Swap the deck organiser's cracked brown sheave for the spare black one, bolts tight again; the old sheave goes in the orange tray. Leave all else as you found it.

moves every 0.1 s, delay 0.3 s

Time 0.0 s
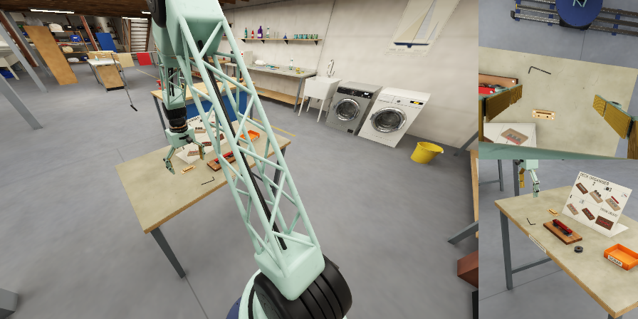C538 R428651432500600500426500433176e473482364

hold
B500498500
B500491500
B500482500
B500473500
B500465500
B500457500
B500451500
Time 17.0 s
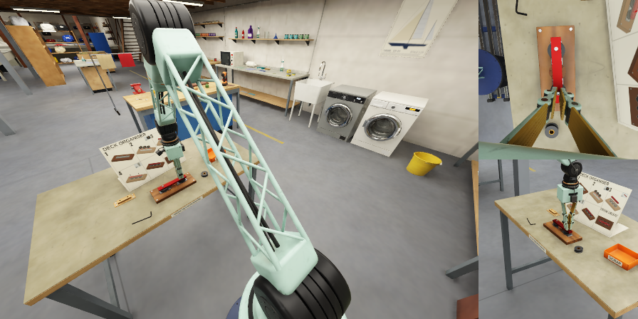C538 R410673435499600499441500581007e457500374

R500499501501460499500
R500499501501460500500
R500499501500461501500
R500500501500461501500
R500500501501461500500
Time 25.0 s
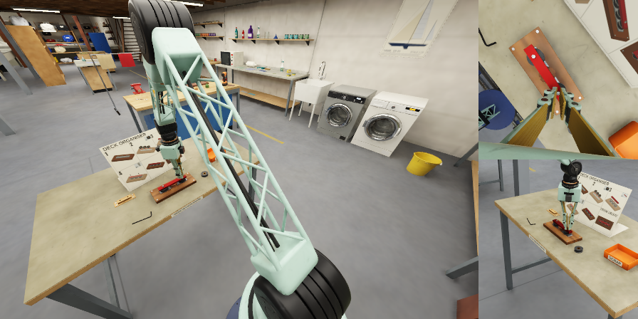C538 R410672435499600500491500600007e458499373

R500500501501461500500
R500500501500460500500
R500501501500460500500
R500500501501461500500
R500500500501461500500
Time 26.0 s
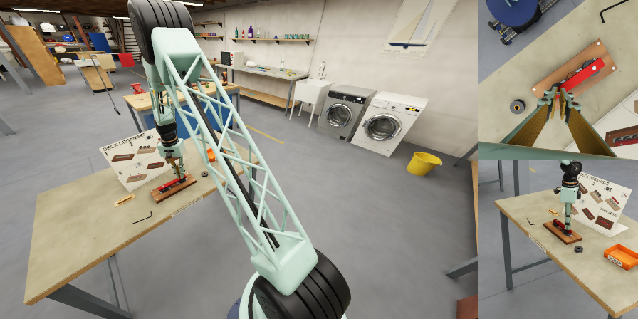C538 R410672435500600500400500495007e457499373

R500500501500461500500
R500500501500461500500
R500500501501461500500
R500500500501461501500
R500500501500460500500
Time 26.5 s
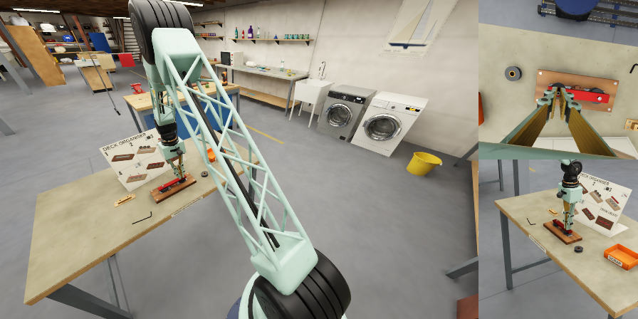C538 R410672435500600499431499427007e457499373

R500500501500461500500
R500500500501461500500
R500500500501460500500
R500500500500461500500
R500500501500461500500
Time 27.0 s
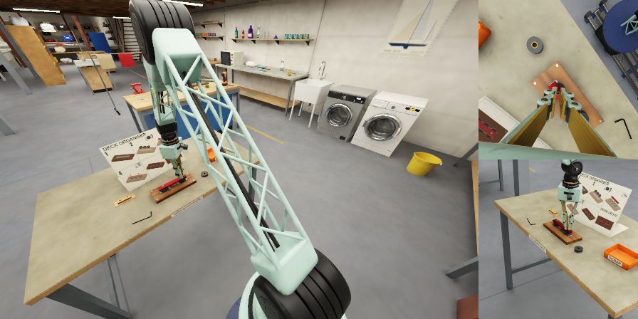C538 R410672435500600499500499400007e458499374

R500500500501461500500
R500500500501461500500
R500500500500461500500
R500500500499460500500
R500500500500461500500
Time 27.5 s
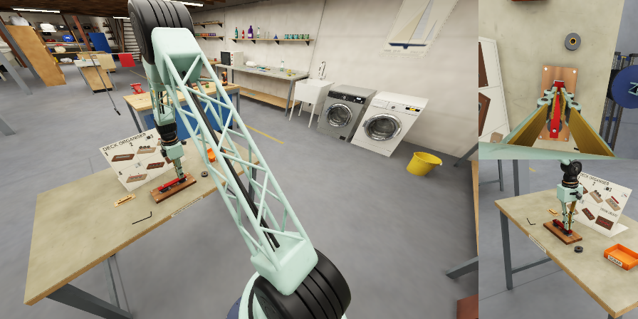C538 R410672435500600500569500428007e457499373

R500500500501461500500
R500500500501466500500
R500501500500476500500
R500501500499487500510
R500501500500495500509
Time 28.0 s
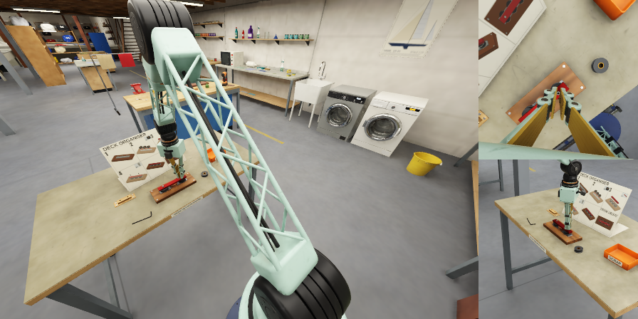C538 R410672435500600500600500495007e457499373

R500501500500499500500
hold
R500500501
hold
R500500500500508500500
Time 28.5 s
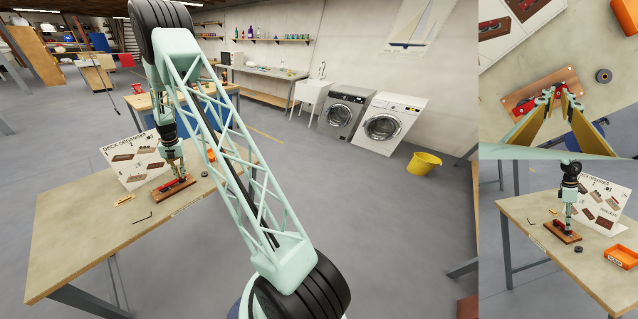C538 R410672435500600500599500513017e457499373

R500500500500524500500
R500500500500535500500
R500500500500539500500
R500500500500540500500
R500500500500540500500
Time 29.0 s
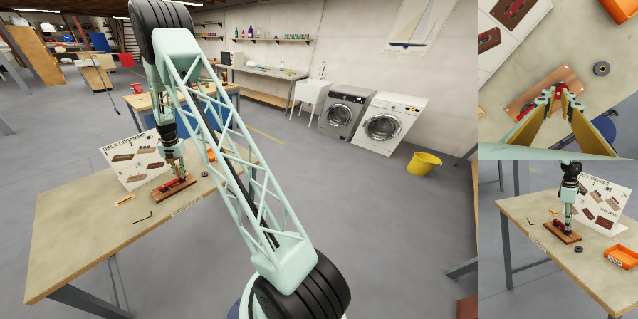C538 R410672435500600500599500489017e457499373

R500500500500539500500
R500500500500539500500
R500500500500539500500
R500500500500540500500
R500500500499540500500
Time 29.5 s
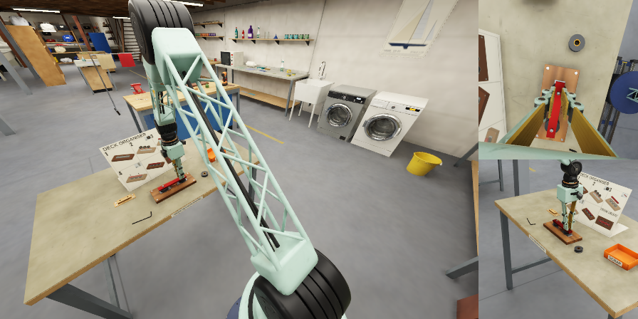C538 R410672435500600500564500423017e457499373

R500500500499539500500
R500500500500539500500
R500500500500539500500
R500500500500539500500
R500500500500539500500
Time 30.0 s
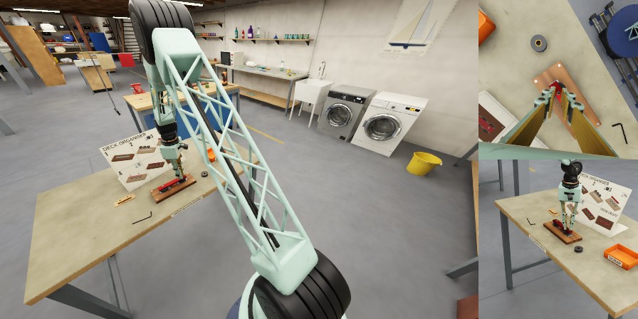C538 R410672435499600500493500400017e458499373

R500500499500539500500
R500500500500540500500
R500500500499540500500
R500500500499539500500
R500500500500539500500
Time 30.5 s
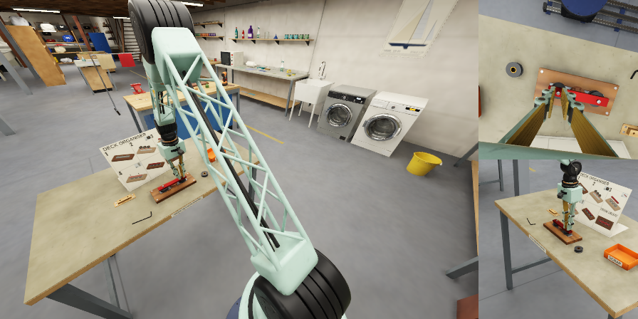C538 R410672435499600500426500433017e458499373

R500500500500540500500
R500500500500539500500
R500500501500539500500
R500500500499539500500
R500500500499539500500
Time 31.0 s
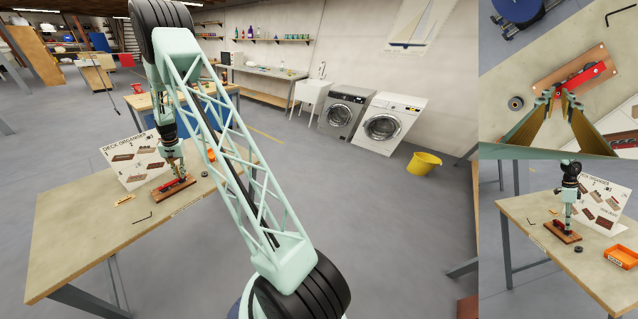C538 R410672435499600500400499503017e458499373

R500500500500539500500
R500500500500540500500
R500500500500539500500
R500500500500539500500
R500500499500539500500
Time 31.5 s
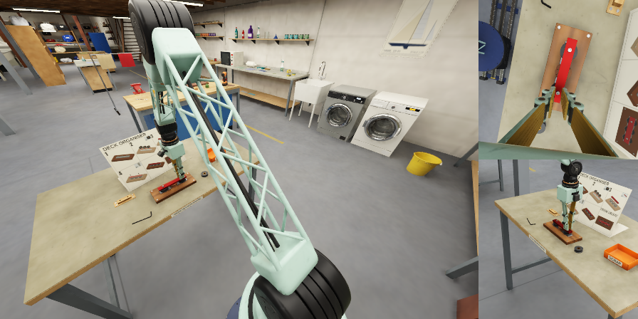C538 R410672435499600500429500571017e458499373

R500500500500540500500
R500500500500540500500
R500500500499538500500
R500500500499530500500
R500500501500520500500
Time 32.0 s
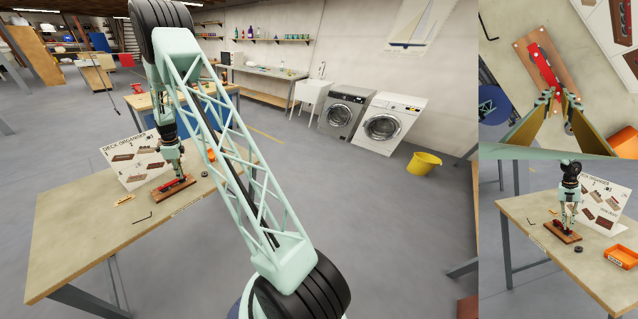C538 R410672435499600500499500600017e458499373

R500500500500510500500
hold
hold
R500500500500499500483
hold
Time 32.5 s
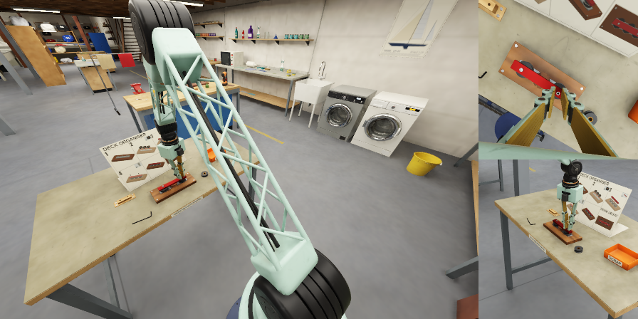C538 R410672435499600500539501592017e458499373

hold
hold
hold
hold
R500500500501483500500
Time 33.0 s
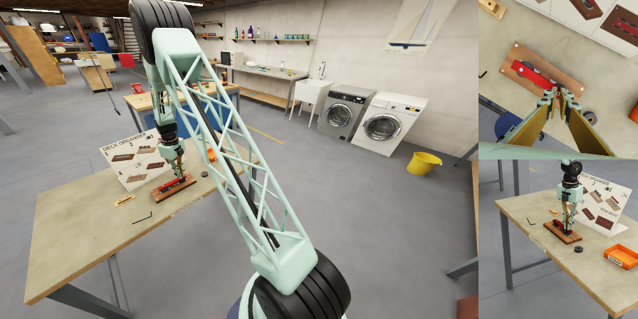C538 R410672435499600499538501592008e458499373

R500500500501466500500
R500500500500461500500
R500500501500461499500
R500500501500461500500
R501500500501461500500
R501500501500460500500
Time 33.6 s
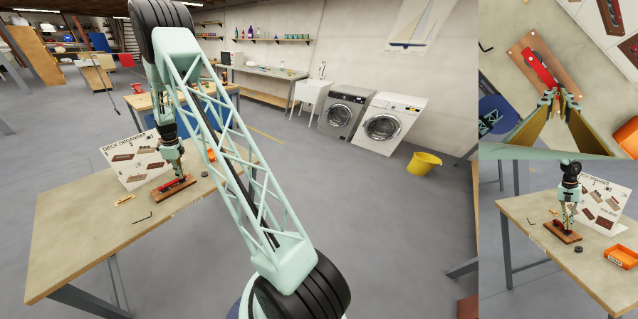C538 R410672435499600500498500600007e458499373

R500500501500460500500
R500500501500461500500
R500500501501461500500
R500500501502460500500
R500500501501461500500
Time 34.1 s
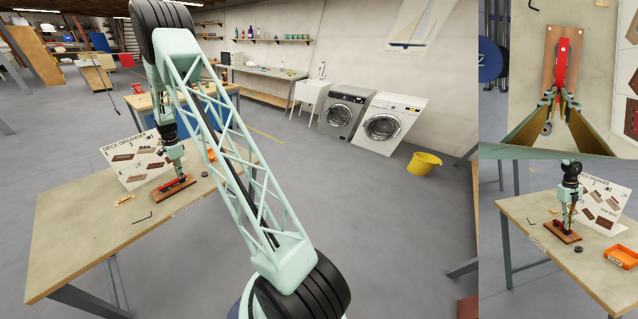C538 R410672435500600499429501571007e458499374

R500500501500461500500
R500500501500460500500
R500500501501461500500
R500500501501461500500
R500500501501461500500
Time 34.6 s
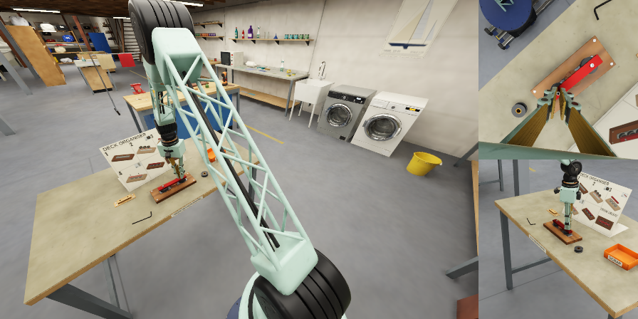C538 R410672435500600499400500503007e457499373

R500500501500460500500
R500500501501461500500
R500500501500461500500
R499500501501460500500
R499500501501461500500
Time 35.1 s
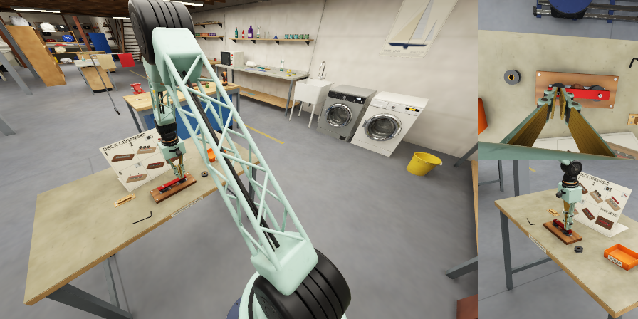C538 R410672435500600500426499433007e457499373

R499500501501461500500
R500500501500461501500
R499500501500461501500
R500500500501461500500
R499500500501460499500
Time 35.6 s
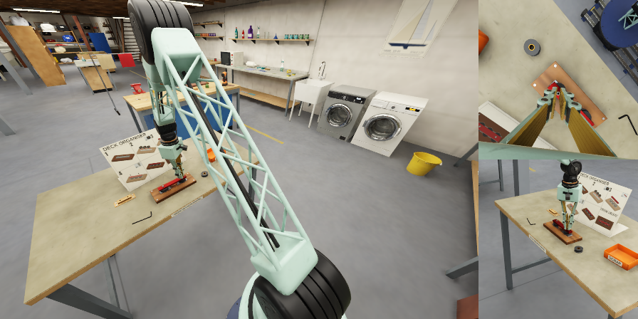C538 R410672435500600500493500400007e457499373

R499500500500460500500
R500500500499461501500
R500500500500461501500
R500500500501461500500
R500500500501461500500
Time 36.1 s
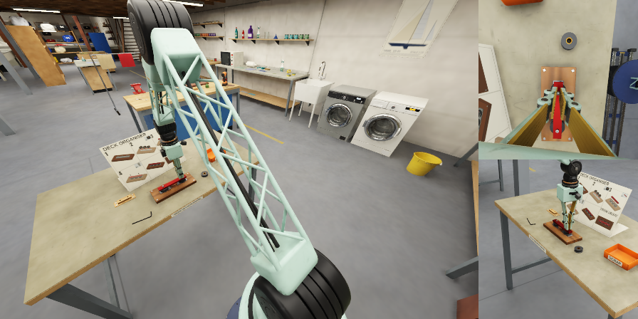C538 R410672435501600500564499423007e457499373

R500500500500461500500
R500500500500465500500
R500500500500476500500
R500500500500487500510
R500500500500495500509
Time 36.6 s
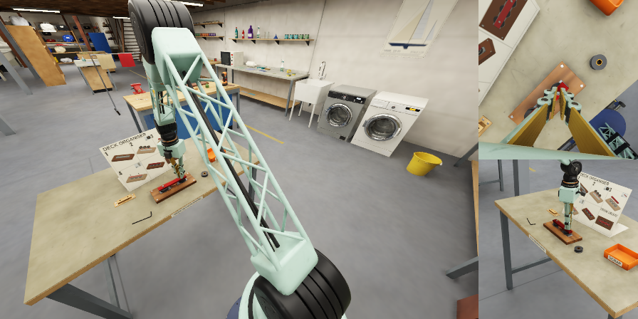C538 R410672435500600500599500488007e457499373

hold
hold
R500500500500508500500
R500500500500524500500
R500500500500535500500
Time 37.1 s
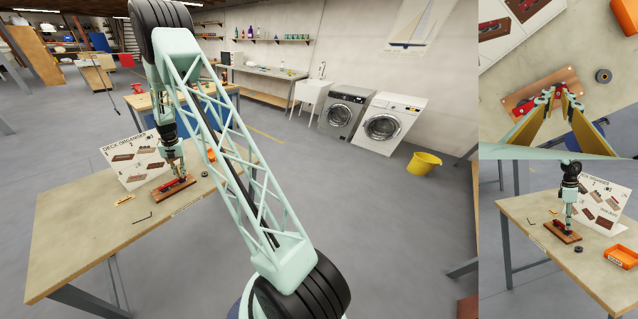C538 R410672435500600500599500513017e457499373

R500500500500539500500
R500500500500540500500
R500500500500540500500
R500500500500540500500
R500500500500539500500
